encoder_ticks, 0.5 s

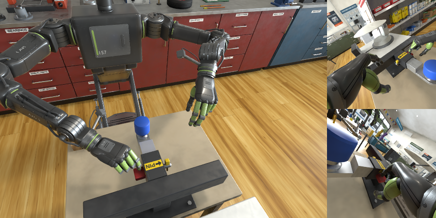R joints 87 35 -105 84 87 -10 2, 613 -33 858, 29 34 -90, 57 69 44, 32, tips 15 14 124, 15 79 125, 6 43 74, -10 40 66, -21 39 59. L joints 78 60 -66 106 74 -55 36, 552 200 978, 13 -31 -94, -94 25 -21, 71, tips 15 -4 124, 24 -90 125, 7 -90 125, -10 -41 66, -21 -39 59. Torso joints 335. Base. Camera 920 -50 1427, -66 26 -70, 32 95 5
3036,2442,856,3008,3034,1935,2071,32,15,14,124,15,79,125,6,43,74,-10,40,66,-21,39,59,2935,2727,1295,3251,2894,1427,2458,71,15,-4,124,24,-90,125,7,-90,125,-10,-41,66,-21,-39,59,335,0,0,2048

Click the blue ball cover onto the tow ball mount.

3056,2442,847,3013,3052,1929,2068,32,15,15,124,15,79,125,6,43,75,-10,40,66,-21,39,59,2940,2726,1297,3250,2899,1421,2457,71,15,-4,124,24,-90,125,6,-90,125,-10,-41,66,-21,-40,59,330,0,0,2048
